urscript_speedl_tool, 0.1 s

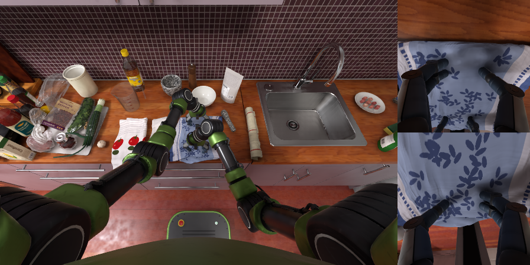R -12 837 376, 1 100 0, 100 -1 0, 55, tips 0 -36 145, 12 37 146, -12 36 146. L -10 836 546, -2 100 4, 100 2 0, 55, tips 0 37 145, 12 -36 147, -12 -36 146. Base. Head 0 60. Camera 1737, 0 87 50, 100 0 0

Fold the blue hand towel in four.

speedl(in_tool([0.007, -0.002, -0.007, 0.00, 0.00, 0.00]), a=5) # right
rq_move(141) # right
set_thumb([0.000, 0.000, 0.000]) # right
set_index([0.000, 0.000, 0.000]) # right
set_middle([0.000, 0.000, 0.000]) # right
speedl(in_tool([0.002, -0.003, -0.009, 0.00, 0.00, 0.00]), a=5) # left
rq_move(142) # left
set_thumb([0.000, 0.000, 0.000]) # left
set_index([0.000, 0.000, 0.000]) # left
set_middle([0.000, 0.000, 0.000]) # left
set_base([0.000, 0.000, 0.00])
set_head([0.00, 0.00])
